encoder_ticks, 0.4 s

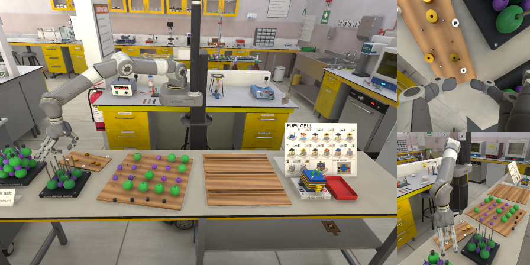R joints -47 70 -22 51 5 71 -43, 652 454 77, 2 3 -100, 64 76 3, 26, tips 0 -26 158, 30 124 157, 0 23 160, -30 122 159. Torso joints 874. Base. Camera -8 1478 775, -6 -87 -49, -100 5 3
1516,2849,1795,2627,2105,2857,1564,26,0,-26,158,30,124,157,0,23,160,-30,122,159,874,0,0,2048

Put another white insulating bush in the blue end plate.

1521,2869,1808,2622,2113,2823,1553,27,0,-26,158,30,124,157,0,24,160,-30,126,156,874,0,0,2048
